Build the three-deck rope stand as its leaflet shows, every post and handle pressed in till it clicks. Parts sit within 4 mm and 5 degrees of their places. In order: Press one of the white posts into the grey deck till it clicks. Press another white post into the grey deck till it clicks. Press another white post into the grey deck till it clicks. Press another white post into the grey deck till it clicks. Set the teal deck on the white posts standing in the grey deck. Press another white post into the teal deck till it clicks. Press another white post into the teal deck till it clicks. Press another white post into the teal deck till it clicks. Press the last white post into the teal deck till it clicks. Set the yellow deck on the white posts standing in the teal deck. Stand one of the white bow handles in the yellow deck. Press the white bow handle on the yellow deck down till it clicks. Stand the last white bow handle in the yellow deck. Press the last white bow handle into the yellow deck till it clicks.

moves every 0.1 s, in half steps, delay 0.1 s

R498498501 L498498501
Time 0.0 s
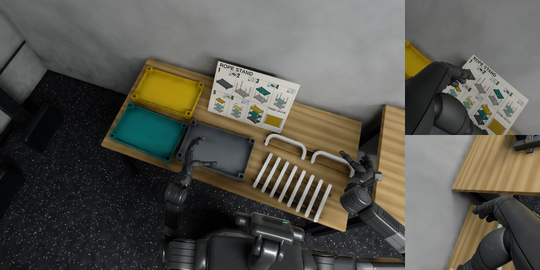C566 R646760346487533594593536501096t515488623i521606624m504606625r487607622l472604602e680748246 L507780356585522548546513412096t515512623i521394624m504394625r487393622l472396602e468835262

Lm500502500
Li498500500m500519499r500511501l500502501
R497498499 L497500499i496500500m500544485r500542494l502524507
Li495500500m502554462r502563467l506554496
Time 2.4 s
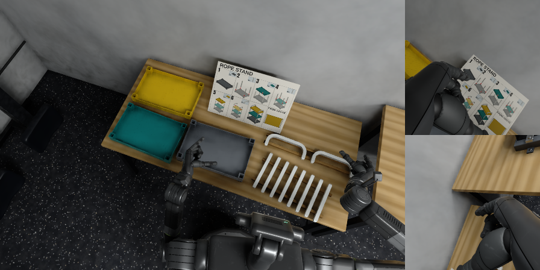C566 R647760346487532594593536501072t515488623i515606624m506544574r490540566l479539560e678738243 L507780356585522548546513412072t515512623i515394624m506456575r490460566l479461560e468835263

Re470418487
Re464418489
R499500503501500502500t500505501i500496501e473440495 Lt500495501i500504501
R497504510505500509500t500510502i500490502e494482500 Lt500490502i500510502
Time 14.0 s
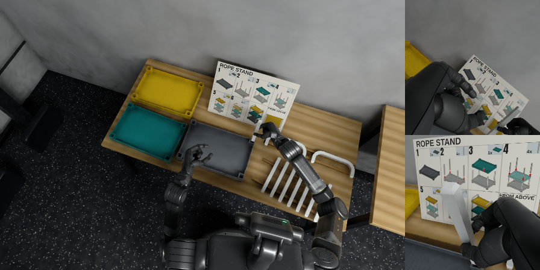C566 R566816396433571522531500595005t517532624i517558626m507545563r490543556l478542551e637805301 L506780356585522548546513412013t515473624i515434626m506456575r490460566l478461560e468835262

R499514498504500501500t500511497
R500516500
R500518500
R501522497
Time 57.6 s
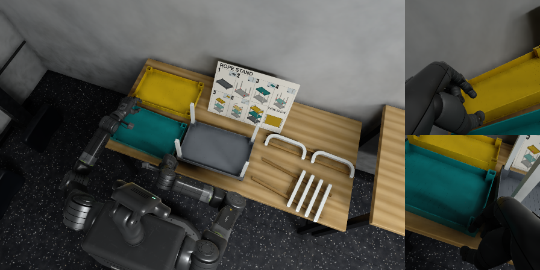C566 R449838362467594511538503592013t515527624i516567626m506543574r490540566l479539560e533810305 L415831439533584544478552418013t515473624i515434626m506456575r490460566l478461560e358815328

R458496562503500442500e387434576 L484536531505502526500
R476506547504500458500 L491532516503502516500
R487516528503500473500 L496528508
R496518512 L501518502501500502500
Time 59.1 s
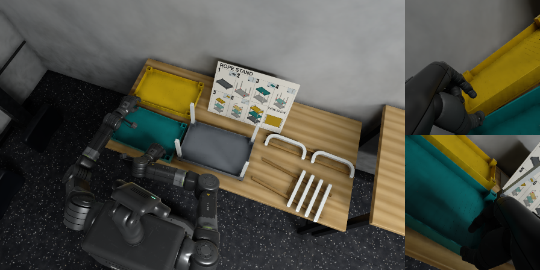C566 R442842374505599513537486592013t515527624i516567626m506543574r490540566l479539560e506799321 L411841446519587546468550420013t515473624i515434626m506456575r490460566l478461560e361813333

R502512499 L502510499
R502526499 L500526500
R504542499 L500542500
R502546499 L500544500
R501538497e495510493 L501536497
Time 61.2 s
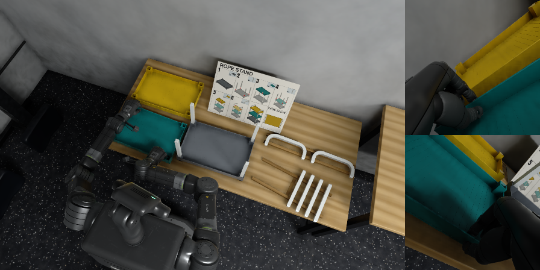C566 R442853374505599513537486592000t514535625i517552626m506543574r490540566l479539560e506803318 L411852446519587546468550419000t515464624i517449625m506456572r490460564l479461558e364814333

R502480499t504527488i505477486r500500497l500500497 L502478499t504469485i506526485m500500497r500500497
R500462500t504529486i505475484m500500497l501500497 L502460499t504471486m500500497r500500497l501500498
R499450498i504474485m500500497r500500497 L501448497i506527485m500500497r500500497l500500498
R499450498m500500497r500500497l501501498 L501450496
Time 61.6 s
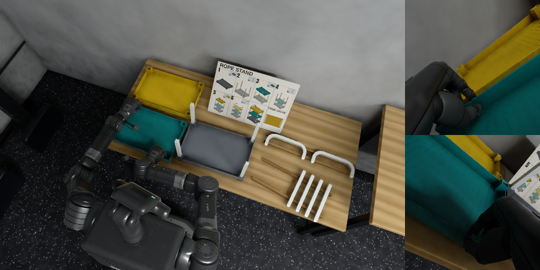C566 R443849375505599513537486592000t515539623i517551624m506543571r491540563l479539556e506802319 L411848446518587546468549419000t515460623i517448625m506456569r490460561l479461555e363814333

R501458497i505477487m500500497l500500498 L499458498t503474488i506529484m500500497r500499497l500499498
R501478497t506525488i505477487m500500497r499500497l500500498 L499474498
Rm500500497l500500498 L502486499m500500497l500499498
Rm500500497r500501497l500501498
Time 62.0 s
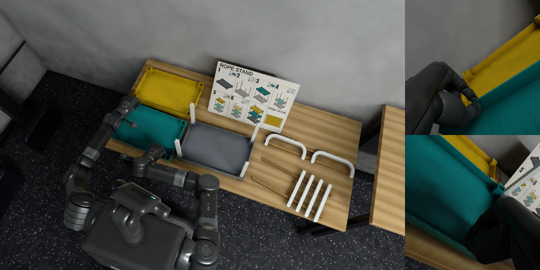C566 R442842375505599513537486592000t511542622i517548624m506544566r490540559l479539554e507799321 L411841446519587546468550420000t515459623i517448625m506456565r491459558l479460552e361812334

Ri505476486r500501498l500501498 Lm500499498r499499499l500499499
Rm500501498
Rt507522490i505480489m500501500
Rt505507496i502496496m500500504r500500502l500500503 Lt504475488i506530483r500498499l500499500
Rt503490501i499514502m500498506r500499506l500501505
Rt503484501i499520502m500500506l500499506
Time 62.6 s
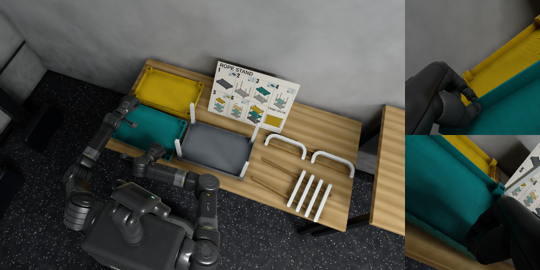C566 R442842375505599513537486592000t512541622i518550623m507544566r490540558l478540553e507799321 L411841446519587546468550420000t515459623i517448625m506455563r490458556l478458551e362812334

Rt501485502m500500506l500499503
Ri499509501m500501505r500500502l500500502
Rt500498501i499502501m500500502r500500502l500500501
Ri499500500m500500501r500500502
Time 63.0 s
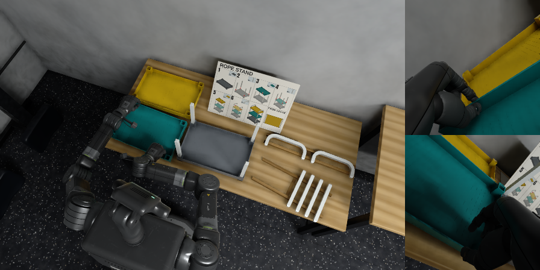C566 R442842375505599513537486592016t514526624i516569626m507544574r490540564l478540558e507799321 L411841446519587546468550420000t515459623i517448625m506455563r490457556l478458551e362812334

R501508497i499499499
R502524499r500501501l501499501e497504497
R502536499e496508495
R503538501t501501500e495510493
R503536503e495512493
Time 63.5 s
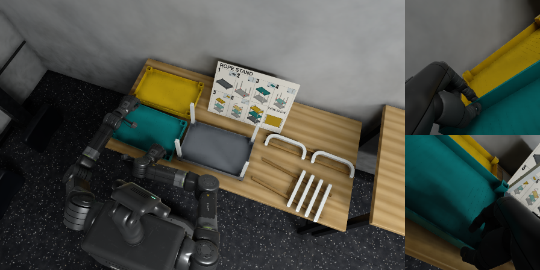C566 R443847375505599513537486592014t514526624i515568625m507544574r490540566l479539559e506800320 L411841446519587546468550420000t515459623i517448625m506455563r490457556l478458551e362812334

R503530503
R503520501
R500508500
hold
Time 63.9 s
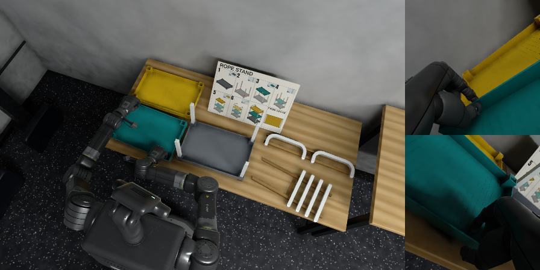C566 R443853376505599513537486592014t515527624i515568625m507544574r490540566l479539560e506803319 L411842446519587546468550420000t515459623i517448625m506455563r490457556l478458551e362813334

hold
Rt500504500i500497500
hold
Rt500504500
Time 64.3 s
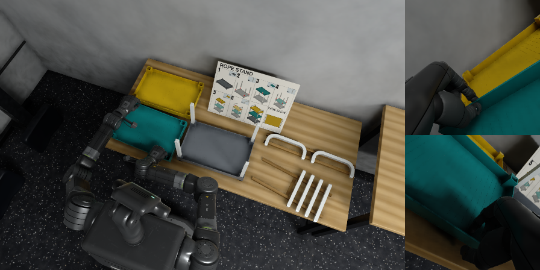C566 R443854376505599513537486592011t515529624i515566625m507544574r490540566l479539560e506803318 L411841446519587546468550420000t515459623i517448625m506455563r490457556l478458551e362812334

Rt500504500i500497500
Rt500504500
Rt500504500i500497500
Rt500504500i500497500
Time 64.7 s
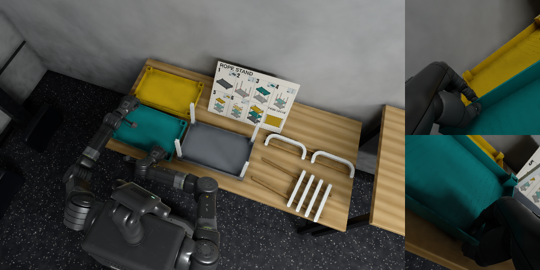C566 R443854376505599513537486592004t515534624i516563625m507544574r490540566l479539560e506803318 L411841446519587546468550420000t515459623i517448625m506455563r490457556l478458551e362812334

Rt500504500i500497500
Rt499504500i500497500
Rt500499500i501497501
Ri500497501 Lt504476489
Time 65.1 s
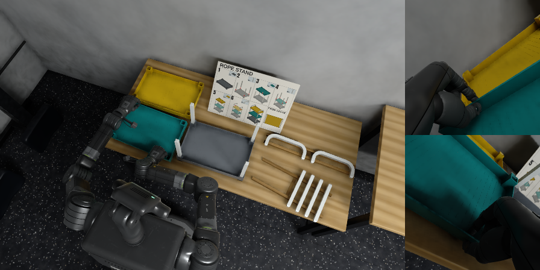C566 R443854376505599513537486592000t515537625i516559625m507544574r490540566l479539560e506803318 L411841446519587546468550420000t515459623i517448625m506455563r490457556l478458551e362812334

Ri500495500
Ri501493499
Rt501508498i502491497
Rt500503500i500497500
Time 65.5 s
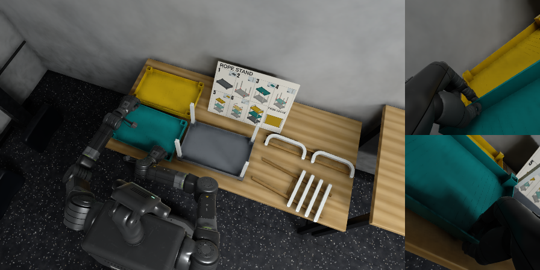C566 R443854376505599513537486592000t515535624i517553626m507544574r490540566l479539560e506803319 L411841446519587546468550420000t516459623i517448625m506455563r490457556l478458551e362812334

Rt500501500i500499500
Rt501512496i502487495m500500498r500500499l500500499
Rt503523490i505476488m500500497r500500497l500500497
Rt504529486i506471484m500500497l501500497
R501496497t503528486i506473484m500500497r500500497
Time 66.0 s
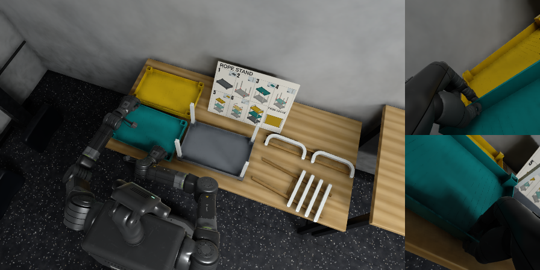C566 R443854376505599513537486592000t515538624i517550625m507544572r490540564l479539558e506803319 L411841446519587546468550420000t516459623i517448625m506455563r490457556l478458551e362813334

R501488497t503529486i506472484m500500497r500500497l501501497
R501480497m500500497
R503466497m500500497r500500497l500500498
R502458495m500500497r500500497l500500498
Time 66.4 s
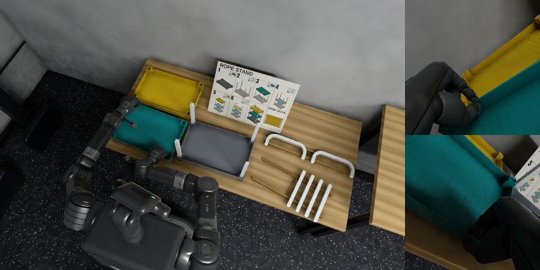C566 R443852376505599513537486592000t515539624i517550625m507544568r491540561l479540555e506802319 L411841446519587546468550420000t516459623i517448625m506455563r490457556l478458551e362813334

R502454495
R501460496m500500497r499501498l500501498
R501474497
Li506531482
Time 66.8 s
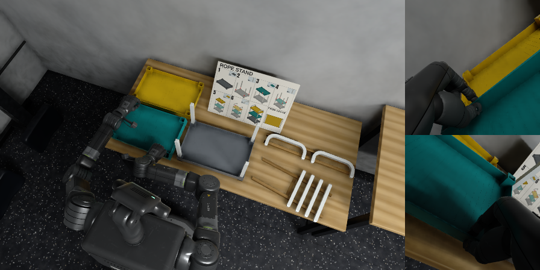C566 R443845375505599513537486592000t515539624i517550625m507544565r490540558l479540552e507800320 L411841446519587546468550420000t516459623i517448625m506455563r490457556l478458551e362812334

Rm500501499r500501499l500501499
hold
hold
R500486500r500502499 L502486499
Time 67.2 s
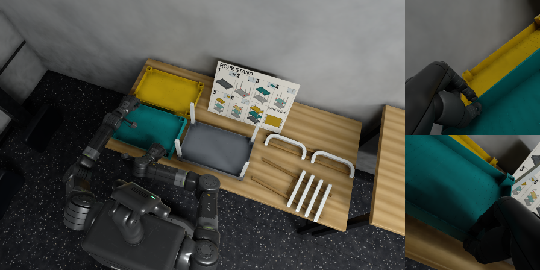C566 R443844375505599513537486592000t515539624i517550625m507545563r490542556l478541551e507800320 L411841446519587546468550419000t516459623i517448625m506455563r490457556l478458551e362812334

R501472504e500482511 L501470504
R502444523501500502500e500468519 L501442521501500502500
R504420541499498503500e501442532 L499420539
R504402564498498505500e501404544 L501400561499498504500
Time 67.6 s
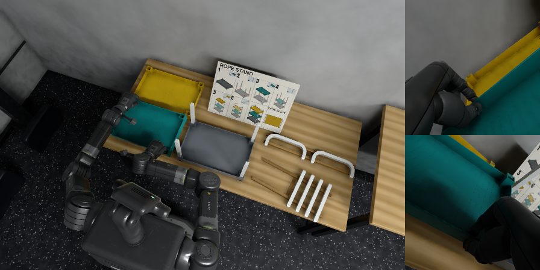C566 R443836378505599513537486592000t515539624i517550625m507545563r490543556l478541551e507797322 L411834449518587546467549419000t516459623i517448625m506455563r490457556l478458551e362810336

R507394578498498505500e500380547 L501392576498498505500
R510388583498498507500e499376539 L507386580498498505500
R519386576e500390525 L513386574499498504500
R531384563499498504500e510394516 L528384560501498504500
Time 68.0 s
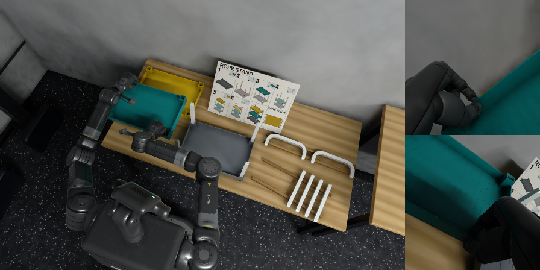C566 R445816394501599511536489593000t515539624i517550625m507545563r490543556l478541551e508775331 L412813465515588544467547418000t516459623i517448625m506455563r490457556l478458551e368798350

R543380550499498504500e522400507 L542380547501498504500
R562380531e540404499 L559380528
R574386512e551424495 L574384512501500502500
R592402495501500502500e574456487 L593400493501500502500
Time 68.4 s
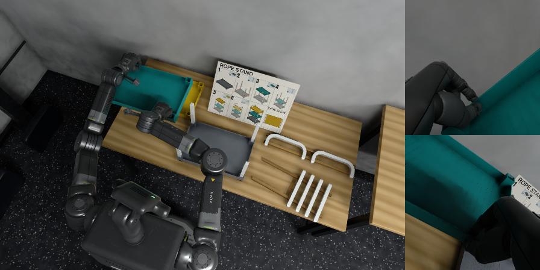C566 R455792404499599510535491593000t515539624i517550625m507545563r490543556l478541551e512754333 L421790474513589544467546417000t516459623i517448625m506455563r490457556l478458551e380782362

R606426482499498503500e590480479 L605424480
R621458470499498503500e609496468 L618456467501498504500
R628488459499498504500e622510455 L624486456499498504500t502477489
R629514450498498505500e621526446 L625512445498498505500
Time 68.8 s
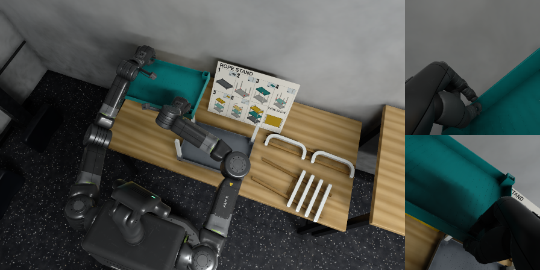C566 R476780400498599510535492593000t515539624i517550625m507545563r490543556l478541551e531747328 L443778470510589544467545417000t516459623i517448625m506455563r490457556l478458551e392775366

R626520443498498505500e617528435 L620518438499498504500
R618522431498498505500e611528425 L614518426499498504500
R611512423498498505500e603522415 L607508418499500504500
R603502413e596516405 L600498410499500504500
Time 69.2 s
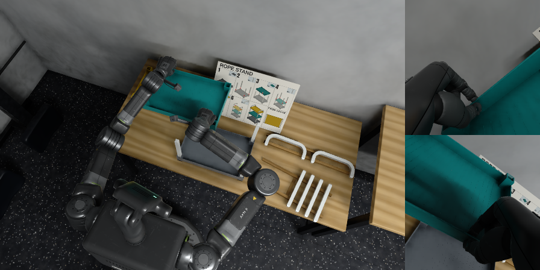C566 R502784388494599509534494594000t515539624i517550625m507545563r490543556l478541551e555752315 L467782457507590542467542416000t516459623i517448625m506455563r490457556l478458551e403779365

R598496406497498503500e587512397 L598492404499500504500
R594490401497498503500e579508387 L594488399
R592490400497498503500e570506380 L589488396499500503500
R581494405499498503500e557504380 L578490402499498503500
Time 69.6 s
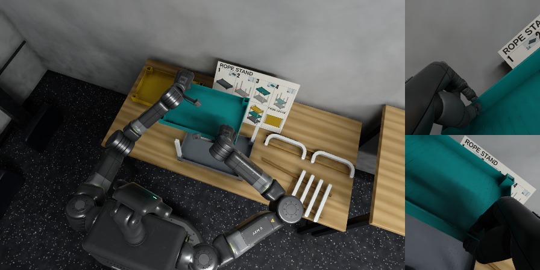C566 R522783368491599507533496594000t515539624i517550625m507545563r490543556l478541551e574755293 L486781438504591542466541415000t516459623i517448625m506455563r490457556l478458551e413783362

R570502416499500503500 L567498415
R547510441499500503500 L548510438499500503500
R528516465 L527516463
R511518483 L511516483
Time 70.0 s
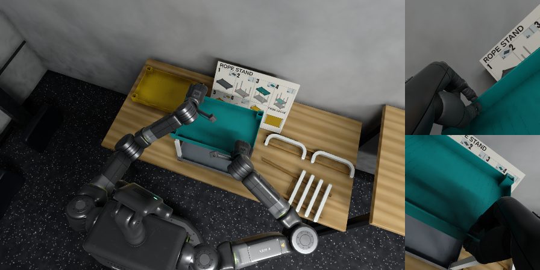C566 R535784353490599507533497594000t515539624i517550625m507545563r490543556l478541551e583756271 L499782422502591541466540415000t516459623i517448625m506455563r490457556l478458551e423784359

R502512495 L504510492
R499504498
L499498496
hold
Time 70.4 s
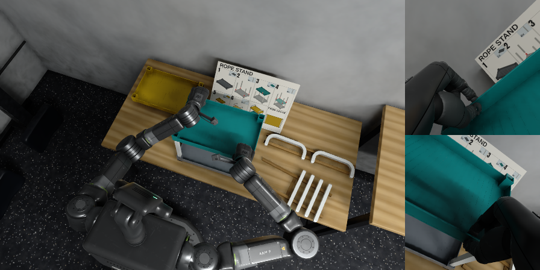C566 R536786352490599506533497594000t515539624i517550625m507545563r490543556l478541551e584757267 L500784421502591541466539414000t516459623i517448625m506455563r490457556l478458551e424786358

hold
hold
R496500499 L497500499
R496504499 L497502499
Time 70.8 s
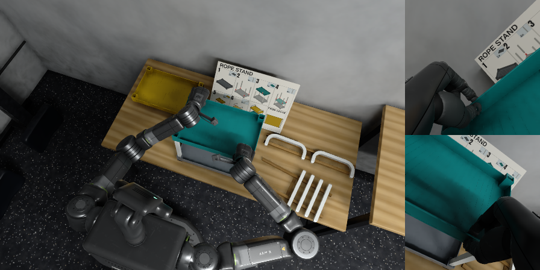C566 R536787352490599506533497594000t515539624i517550625m507545563r490543556l478541551e584757267 L501784421502591541466539415000t516459623i517448625m506455563r490457556l478458551e424786358

R496510499 L497508497t503478490
R496514499 L497512497
R495514498 L497516497
R495514498 L497516499502502499500
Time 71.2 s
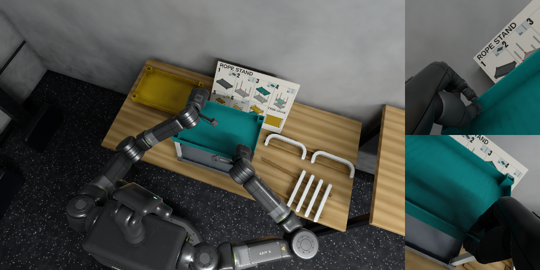C566 R536789351490599506533497594000t515539624i517550625m507545563r490543556l478541551e584758266 L500787421502591541466539415000t516459623i517448625m506455563r490457556l478458551e423787358

R496516499 L497516499
R496518499 L497516497
R497522499t505529486 L497522497i507532481
R497526499 L497526497
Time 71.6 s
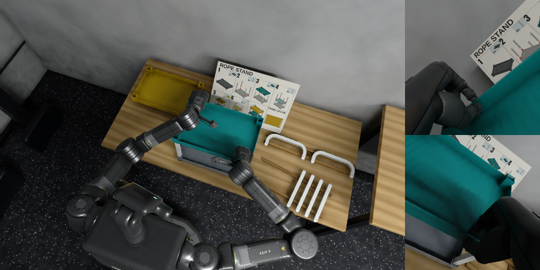C566 R536794351490599506533497594000t515539624i517550625m507545563r490543556l478541551e584759266 L500791421503591541466540415000t516459623i517448625m506455563r490457556l478458551e422790357

R497524499 L499524498
R497516499 L499516498
L499508496
hold
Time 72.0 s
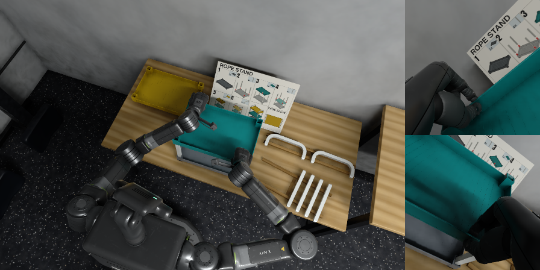C566 R536798351490599507533497594000t515539624i517550625m507545563r490543556l478541551e584761265 L500795421503591542466540415000t516459623i516448625m506455563r490457556l478458551e421793356

hold
R497502499t503522491i504478490 L499500498t502484493i505525487
R497500499t501508497i501492497 L499496498t501494498i502509497
R497498499t500499500i500501500 Lt500501500i500499500
Rt500499500 L497496499500500500500t500501500
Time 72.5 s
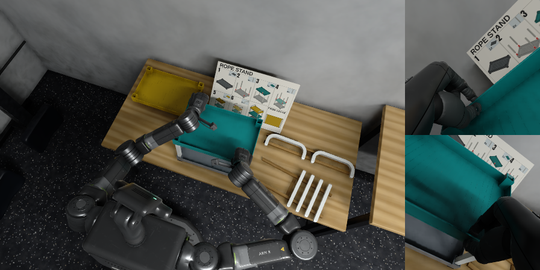C566 R536797351490599507533497594000t515539624i517551625m507545563r490543556l478541551e584761265 L500795421503591542466540415000t515459623i517447626m506455563r490457556l478458551e422793356

Rt500499500i500501500 Lt500502500i499499499
R497494499t500501500i500499500 L497494499t500502500i499499499
R497480499t500498499i499503499 L497488499t500506500i499493499m500500502r500501501l500501501
R497462499t500491500i498512499m500500502r500498504l500500502 L497478499t500513501i499487500m500499504r500500503l500500503
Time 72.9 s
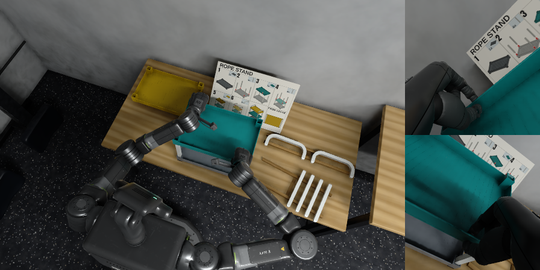C566 R536797351490599506533497595000t515536624i516553626m507545563r490543556l478541551e584761265 L500795421503591541466540415000t515462623i516444625m506455563r490457556l478458551e422792356

R497444499t500485500i498519498m500499507l500499503e500478506 L497464499t500510501i499490500m500501506r500501504l500501504
R501432504504500499500t500490500i499513500m500500505r500498507l501498506e501472504 L497452499t500505501m500501503r500503504l501503504
R522434520515502499500t500497501i500505501m500500503 L496448499m500502505r500502505l501502504
R544446540527502499500m500499504r500500503l500500503 L492452501500502500500i500501500r500500504l501501504
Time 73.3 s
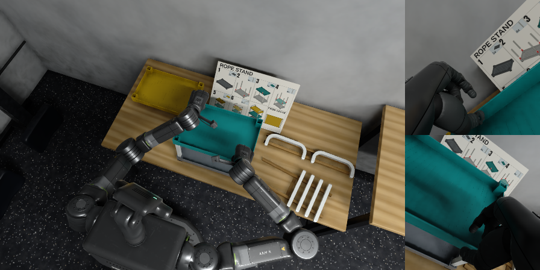C566 R536788352490599508532496595017t515524624i515569624m507544568r490541561l478540554e584757266 L501788421503591542466540415013t515473624i515433625m506456568r490459560l478460555e423789357

R570460560540502494500t500501500m499499505r500500502l500500502 L482460509498508501500m500501504r500499503l500500502
R587470573551500488500r500500502l500500502 L470468517496514501500m500500502r500500502l500500502
R599488569551496478500 L452478527494522502500m500499502e452486519
R604508554546494469500m500501501r500500501 L439484532492526503500r500501501
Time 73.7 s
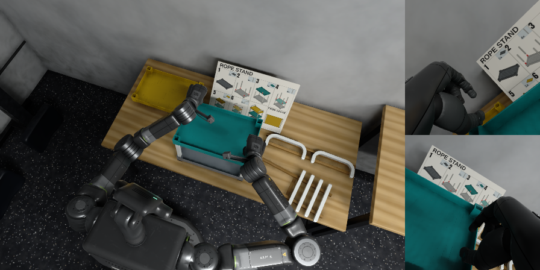C566 R550779364494594533533471590016t515525624i515569625m506543573r490541565l479539558e585758260 L498781422504592540461538416012t515472624i515434625m506457573r490459565l478461559e421785359

R606530537538490459500 L432488535492530501500
R605548520530484453500 L431492533494532500500
R596560508523480451500 L431498527496532499500
R588564503517478452500 L429504521497532497500
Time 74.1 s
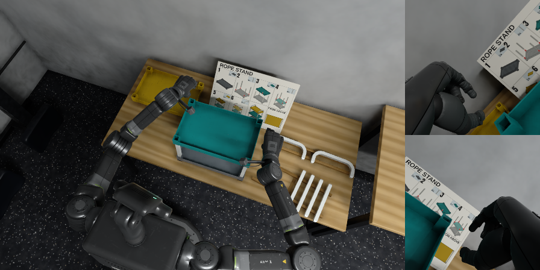C566 R572783374513581557514442580016t515525624i515569625m506544574r490541566l479539559e585762251 L485778429511593534444534424012t515472624i515434625m506456574r490460566l478461560e408784363

R578568498510476452500 L428508513498530494500
R570570494506474451500 L429512508500530494500
R566576483500472451500 L429514502499530492500
R565582468493468450500 L427512498501528491500
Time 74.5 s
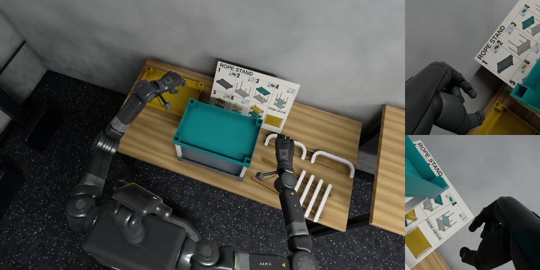C566 R590797374528569567479436574016t515525624i515569625m506544574r490541566l479539559e585768247 L472780432520593529430535438012t515472624i515434625m506456574r490460566l478461560e394786362

R566584447486464450500 L428510496500526489500
R562584429483462451500 L428508496500526489500
R558580412477462453500 L430506495500526489500
R553580403472464457500 L432502492502524489500
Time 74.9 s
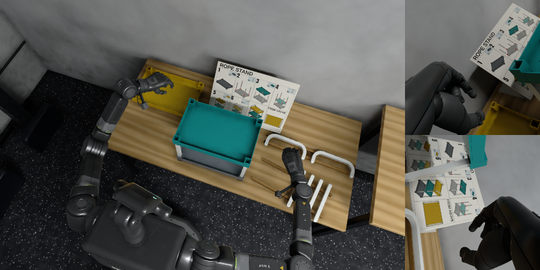C566 R604814365535563569442456569016t515525624i515569625m506544574r490541566l479539559e583774243 L458783432532591525422540453012t515472624i515434625m506456574r490460566l478461560e382790359

R549580398468464463500 L436502493502520489500
R542580404468466469500 L443500495501518491500
R533572425473474478500 L451500494499516492500
R522562450480484486500 L459500493500514494500
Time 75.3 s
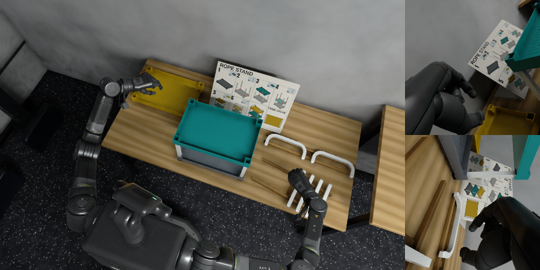C566 R615831345535567565418489556016t515525624i515569625m506544574r490541566l479539559e583771240 L445783431542588521419547466012t515472624i515434625m506456574r490460566l478461560e375792356

R510542473489492493500 L471500495500510494500
R504524488494496496500 L480498498501506496500
R501506496 L489498498
hold
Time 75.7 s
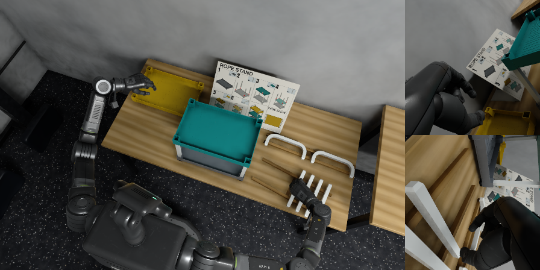C566 R618842337535571561413500550016t515525624i515569625m506544574r490541566l479539559e583774241 L439783430547586518418551472012t515472624i515434625m506456574r490460566l478461560e372792355

R497496499
hold
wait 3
R496494501 L496498499
hold
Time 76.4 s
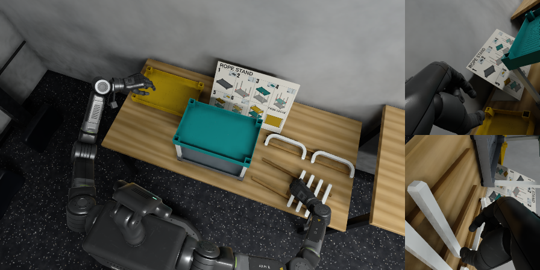C566 R618842337535571561413500550016t515525624i515569625m506544574r490541566l479539559e583774241 L439783430547586518418550472012t515472624i515434625m506456574r490460566l478461560e372792355

hold
L496498499
hold
hold
R497512499
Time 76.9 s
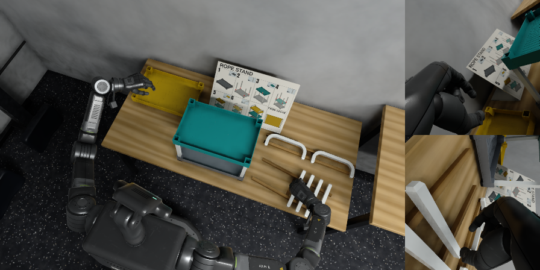C566 R618842338535571561413500550016t515525624i515569625m506544574r490541566l479539559e583774241 L438783430547586518418550472012t515472624i515434625m506456574r490460566l478461560e372792355

R497526497
R497542497
R499546498t500502500i500497500
R497540499t500504500i500495500
